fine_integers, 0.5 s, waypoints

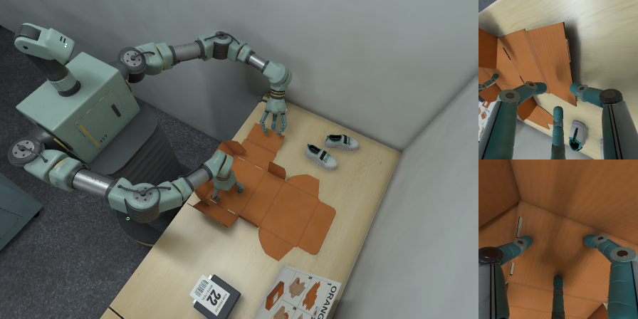R 487 110 17, 0 2 -100, 14 99 2, 91, tips 0 -53 146, 47 27 147, -47 27 147. L 519 438 60, 18 -47 -86, -31 81 -51, 44, tips 0 30 146, 26 -15 147, -26 -15 146. Base. Camera 803 -212 1111, -28 38 -88, 85 53 -4
48700,11000,1719,2271,31332,280,9114,0,-5291,14607,4670,2681,14679,-4679,2686,14666,51927,43814,5977,-5337,28923,-7846,4372,0,2952,14611,2562,-1478,14676,-2634,-1535,14637,0,0,0

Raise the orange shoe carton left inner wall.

48602,10927,909,2296,31371,54,9223,0,-5405,14706,4578,2968,14678,-4590,2811,14746,51963,44627,4389,-5359,28905,-7794,4420,0,2984,14619,2618,-1518,14697,-2621,-1520,14717,0,7,2
